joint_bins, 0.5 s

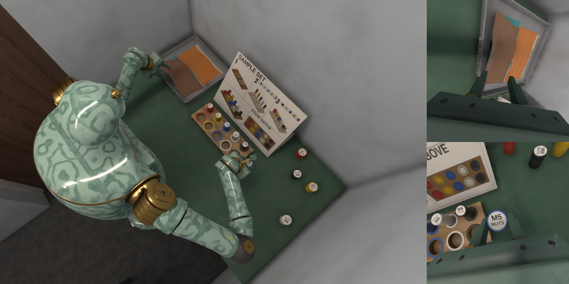R joints 47 65 -69 128 50 -88 -76, 444 -295 87, 56 -11 -82, -17 -99 1, 41. L joints 13 11 11 130 68 -135 136, 445 313 140, 52 -3 -85, 85 -8 52, 45. Torso joints 344. Base. Camera 149 -416 1164, 21 26 -94, 76 -66 -1

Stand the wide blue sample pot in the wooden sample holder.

137 90 117 135 139 81 153 86 128 128 128 128 128 128 128 104 128 128 128 128
